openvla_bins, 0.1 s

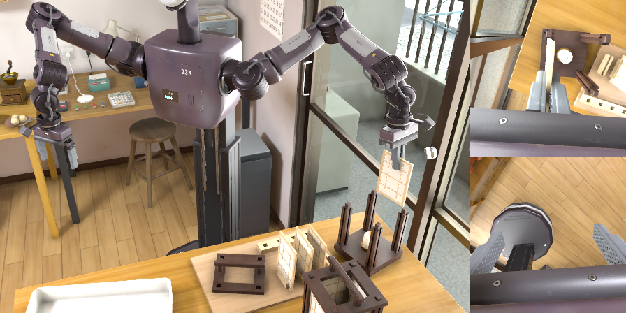R -547 11 1498, 1 85 53, -90 -22 37, 110. L 470 24 1388, 10 91 40, -82 31 -49, 4. Base. Camera 1879, -1 -85 -53

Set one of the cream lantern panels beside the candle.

128 128 128 128 128 128 255 128 130 129 128 128 128 13 128 128 128
